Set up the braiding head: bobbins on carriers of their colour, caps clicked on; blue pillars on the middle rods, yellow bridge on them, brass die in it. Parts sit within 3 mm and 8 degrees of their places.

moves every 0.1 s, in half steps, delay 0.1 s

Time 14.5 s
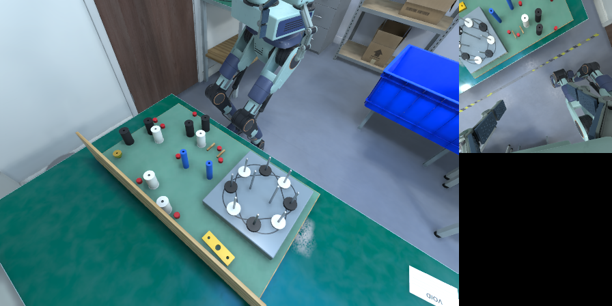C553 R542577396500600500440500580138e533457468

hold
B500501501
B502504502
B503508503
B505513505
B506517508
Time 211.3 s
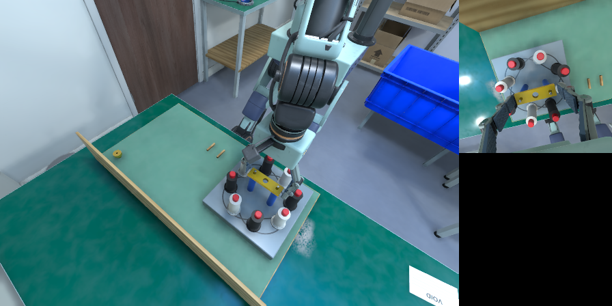C553 R531616310500600500422500563104e547478363

R500474500
R494448502
R485424505
R462422513500502500500
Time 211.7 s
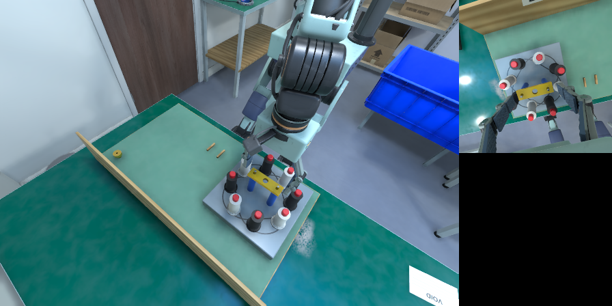C553 R529605310500600500422500563104e548473369

R434442523500508500500
R410474529501510502500
R401502532499512503500
R402522534499512503500
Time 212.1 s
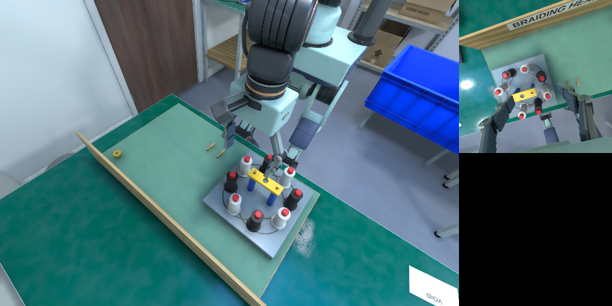C553 R515598315499600499426500567104e545470375

R401530532499510503500
R403530531499510503500
R403530531499510503500
R403530531497510503500
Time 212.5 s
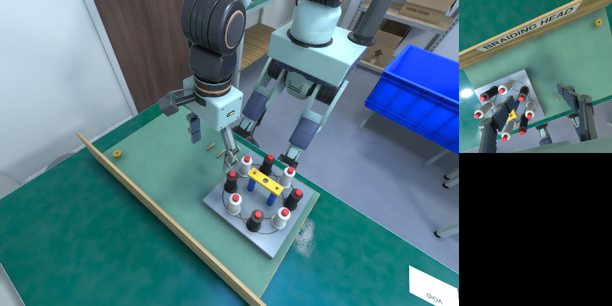C553 R494604322498600498432500573104e535475375

R404530533497510503500
R404530533499510503500
R401530532499510503500
R401530532499510503500
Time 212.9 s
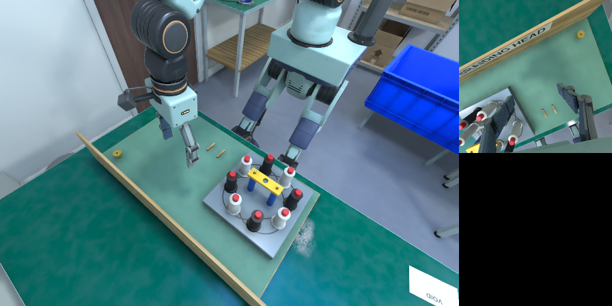C553 R473610329497600497437500578104e524481376

R403528531497510503500
R403530531497510503500
R405530531497510503500
R404530533499510504500
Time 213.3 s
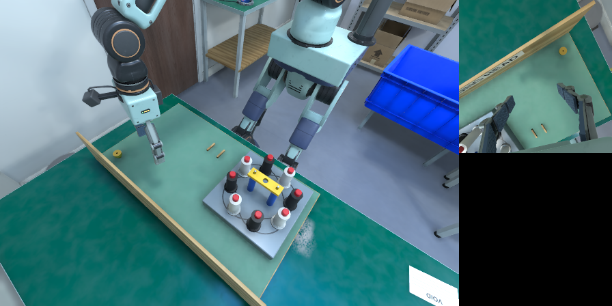C553 R449618336495600496444501583104e509494379

R404530533499510504500
R403530531497510503500
R403530531497510503500
R419532528499508503500
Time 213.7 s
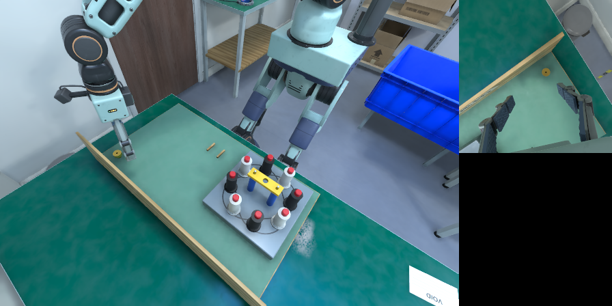C553 R428624343493600495451501587104e499509382

R443540520499506503500
R469538509499504503500
R486530503
R497518499
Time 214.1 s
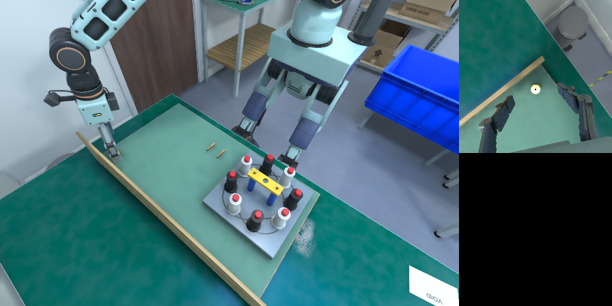C553 R420631346493600495453501588104e494519383

hold
hold
R500500500
hold
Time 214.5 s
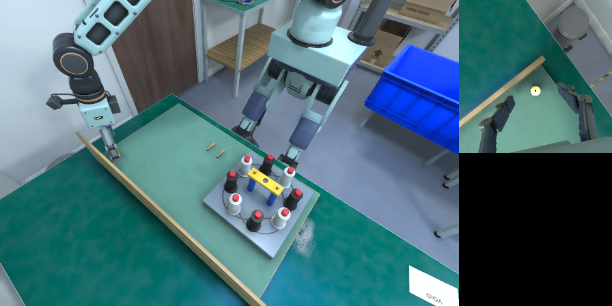C553 R420633346492600495453501588104e494520383

R500508500500500500460
R500520500500500500460
R500526500500500500460
R500524500500500500460
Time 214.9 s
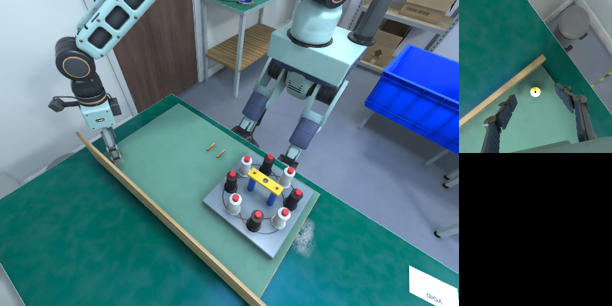C553 R420637346492600495453501588081e493523383

R500514500501500502460
R500506500501500502472
R502502499500500500500
R500500500
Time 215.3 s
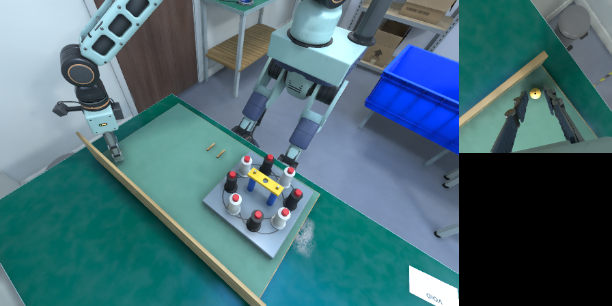C553 R420638346491600495453500588039e493524382

hold
hold
R500500500500500500461
hold
hold
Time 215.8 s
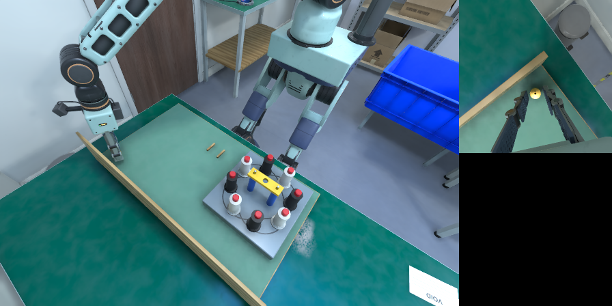C553 R420638346492600495453500588028e493524382

hold
hold
hold
R502490499
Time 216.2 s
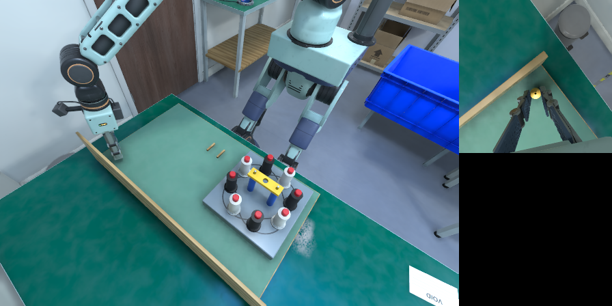C553 R420638346492600495453500588024e493524382

R504474499
R519456493500494500500
R548446486500484500500
R574446477500476500500
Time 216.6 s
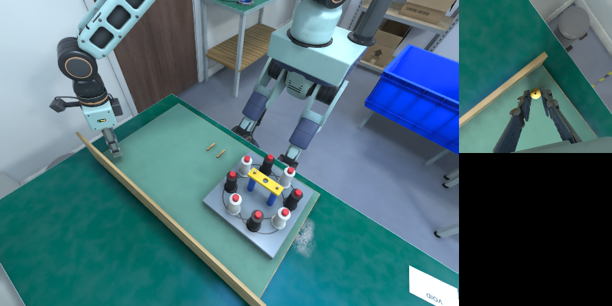C553 R423632345492600495450500587024e496514382

R591458471500470500500
R600470466501468497500e539430502
R601472467501468497500
R601470467501468497500
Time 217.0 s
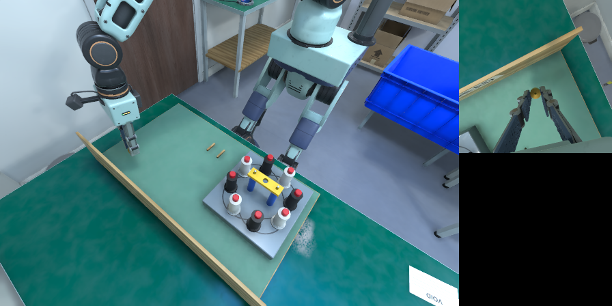C553 R440624339492599493435500576024e503500382

R605472466501466497500
R603472467501466497500
R602472465499466498500
R601472467499468498500
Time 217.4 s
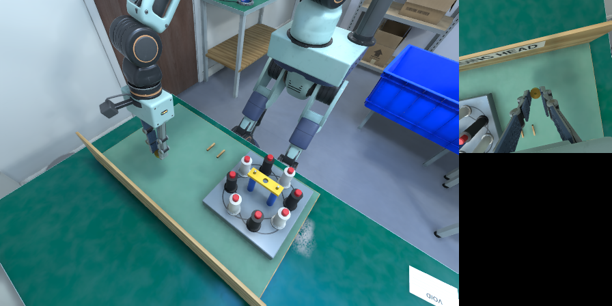C553 R465617331495600492416500554024e515486382

R600472466499468498500
R601472467502468499500
R603472467502468499500
R603472467499466498500
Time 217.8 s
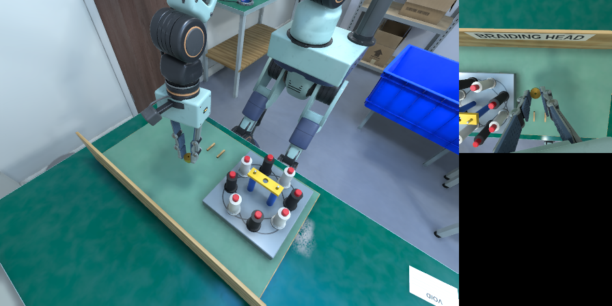C553 R487611324497600491406500533024e525478381

R603470467499466498500
R601472467500468500500
R600472466502468499500
R603472467501466497500
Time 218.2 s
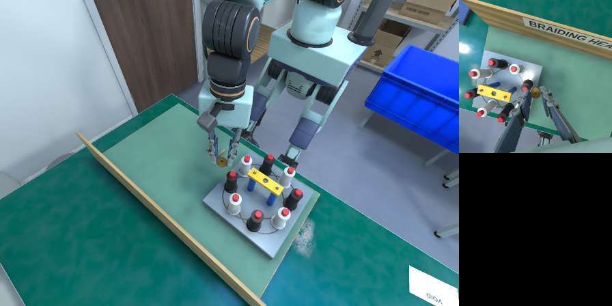C553 R509605317499600490400500508024e534472380

R599472468499468498500
R586484473499472498500
R561506479500480500500
R532522489500490500500
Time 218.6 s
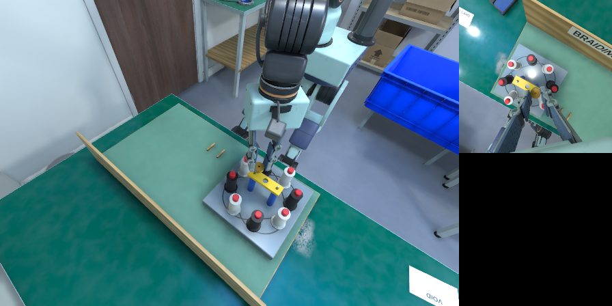C553 R527601312501600490401500488024e540470379

R511524496
R502518499499500498500
R498512501
R500506500
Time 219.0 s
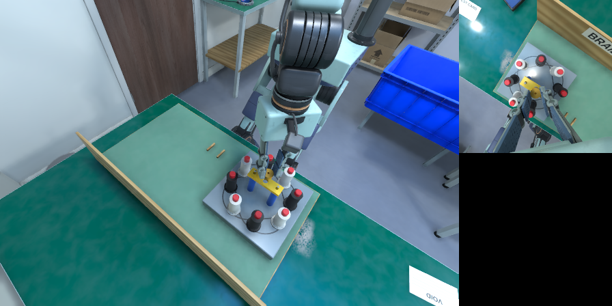C553 R531605310502600491401501484024e539472376

R500502500
hold
hold
R499506498
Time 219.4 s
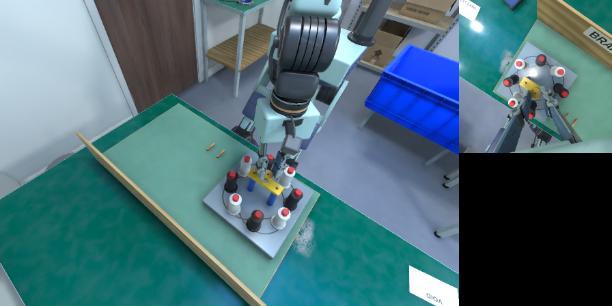C553 R531606310502600490401501484024e539472376

R499512498
R500516500
R500516500
R500518500
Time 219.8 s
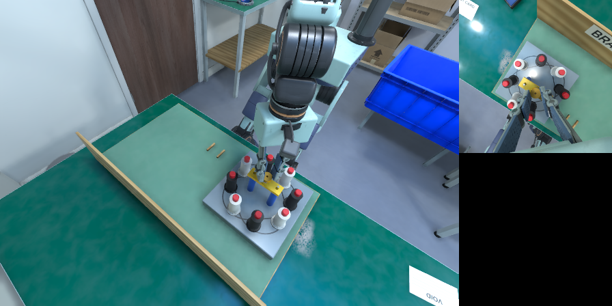C553 R531609310502600491401501484024e539473374

R500516500
R500508500
R500502500
hold
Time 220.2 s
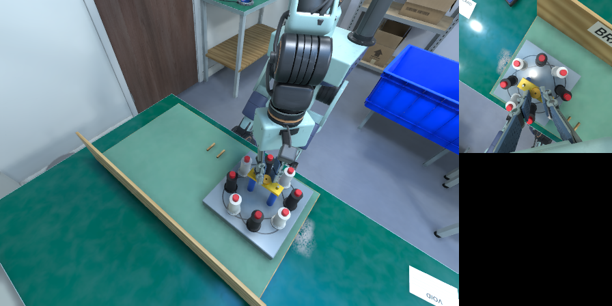C553 R531611310502600490401501484024e538475373

hold
R500500500500500500526
hold
hold
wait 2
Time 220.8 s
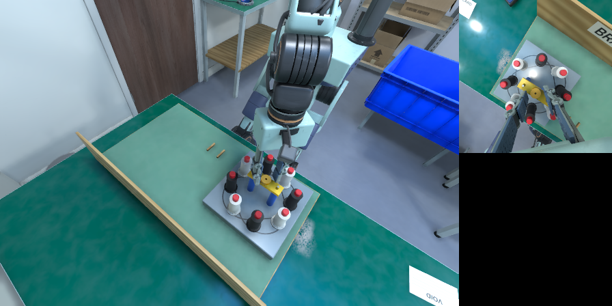C553 R531611310502600490401501484050e538475373

hold
R500490500
R500474500
R503448508
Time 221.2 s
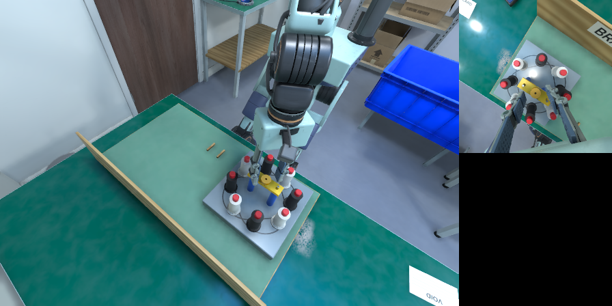C553 R531611310502600490401501484050e538475373

R507422521
R514420540
R522438558
R522462558
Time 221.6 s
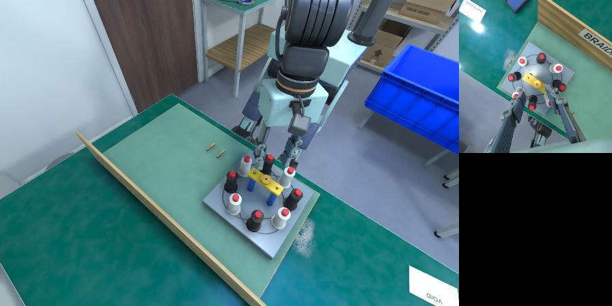C553 R532596314502599490401500484050e543466383

R517476543
R508488525
hold
hold
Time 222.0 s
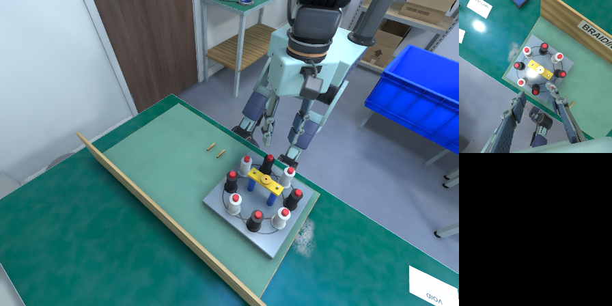C553 R536590324502599490401500484050e549460393

hold
hold
hold
hold
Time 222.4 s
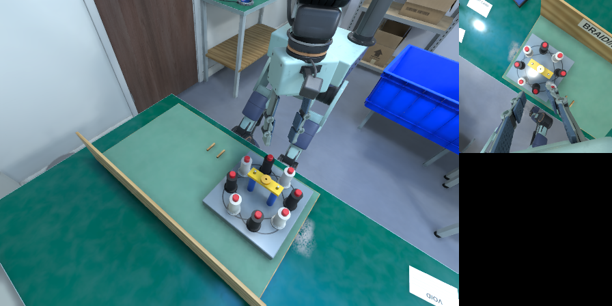C553 R536590324502600491401500484050e549460393

hold
hold
hold
hold
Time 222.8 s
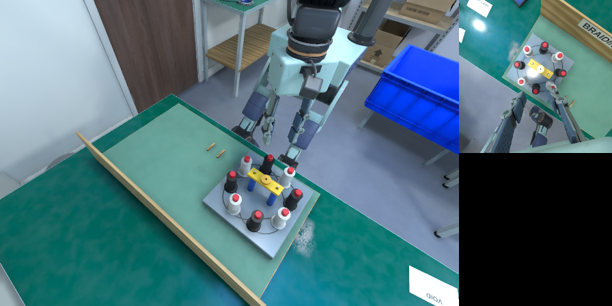C553 R536590324502600491401500484050e549460393

hold
hold
hold
hold
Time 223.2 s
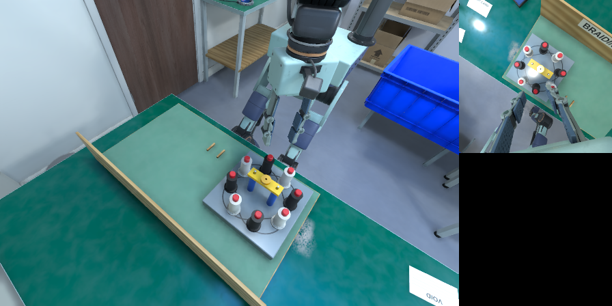C553 R536590324502600491401500484050e549460393

done
